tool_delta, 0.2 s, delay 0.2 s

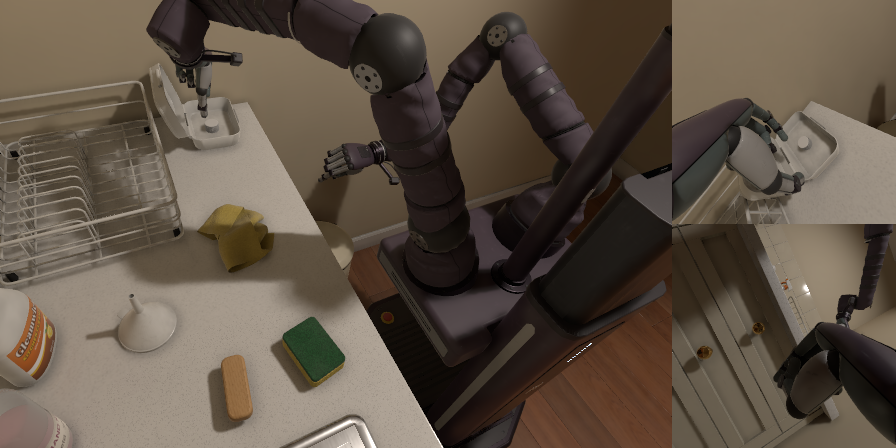R 32 773 838, -82 56 -9, -39 -67 -63, 0, tips 22 47 89, 15 43 141, 6 35 80, -9 32 70, -23 31 62. L -242 526 796, -8 99 7, 11 8 -99, 34, tips 15 -7 140, 15 -75 141, 7 -35 80, -8 -32 70, -22 -32 63. Camera 1570, 7 75 66, 100 -9 0

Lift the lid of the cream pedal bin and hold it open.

R582437558523516458500t501500500i500500500m500500500r500500500l500500500 L477440544500494489499t500500500i500499500m500500500r500500500l499500500
